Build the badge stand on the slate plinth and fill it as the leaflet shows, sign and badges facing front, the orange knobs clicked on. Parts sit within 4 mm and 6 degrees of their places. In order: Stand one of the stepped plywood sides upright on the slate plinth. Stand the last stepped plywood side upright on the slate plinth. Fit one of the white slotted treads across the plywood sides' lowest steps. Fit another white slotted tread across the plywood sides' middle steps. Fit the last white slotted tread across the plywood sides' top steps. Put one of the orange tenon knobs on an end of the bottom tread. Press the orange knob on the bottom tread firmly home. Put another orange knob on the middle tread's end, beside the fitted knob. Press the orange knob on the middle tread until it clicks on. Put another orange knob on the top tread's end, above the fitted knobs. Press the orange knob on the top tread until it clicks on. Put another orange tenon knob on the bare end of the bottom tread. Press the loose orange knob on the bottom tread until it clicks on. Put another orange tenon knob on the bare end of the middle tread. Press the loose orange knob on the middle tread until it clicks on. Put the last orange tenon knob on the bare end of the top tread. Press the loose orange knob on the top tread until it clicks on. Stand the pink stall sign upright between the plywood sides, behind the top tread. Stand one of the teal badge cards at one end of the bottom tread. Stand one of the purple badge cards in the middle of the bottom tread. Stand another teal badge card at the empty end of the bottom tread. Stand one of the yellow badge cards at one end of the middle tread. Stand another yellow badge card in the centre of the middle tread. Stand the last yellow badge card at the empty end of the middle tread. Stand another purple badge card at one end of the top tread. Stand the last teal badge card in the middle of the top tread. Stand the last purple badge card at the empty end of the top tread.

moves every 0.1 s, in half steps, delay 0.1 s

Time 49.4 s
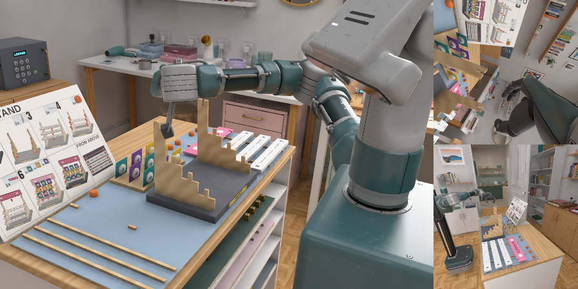C523 R483577501542537583411498546047t515516624i524577625m506577625r490540566l479540559e562558480

B504456500
B504453500
B504451500
B503449500
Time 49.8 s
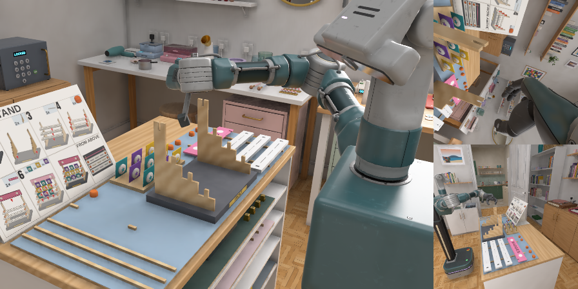C523 R490577519542537583411498546047t515516624i524577625m506577625r490540566l479540559e570558499

B504448500
B504448500
B504448500
B504448500
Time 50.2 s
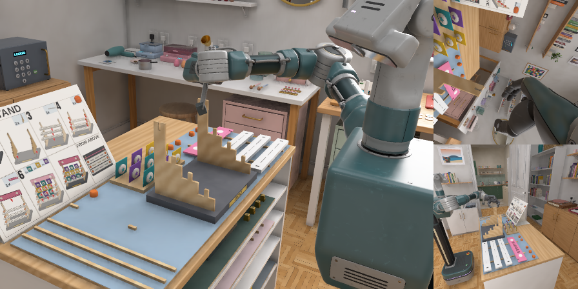C523 R499577540542537583411498546047t515516624i524577625m506577625r490540566l479540559e579558520

B504450500
B504452500
B503454500
B503456500
